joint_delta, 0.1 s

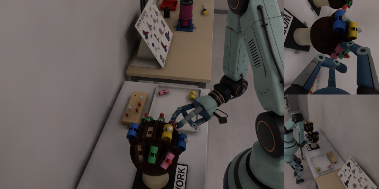R joints 68 39 141 68 76 -147, 264 -115 192, 68 67 -31, 59 -25 77, 52, tips 0 29 102, 32 18 146, -31 20 147. Torso joints 307. Base. Camera 223 491 867, 21 -73 -65, -97 -23 -5

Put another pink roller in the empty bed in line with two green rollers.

R502493511512492488485t500500500i496499499m504499499 B500500500
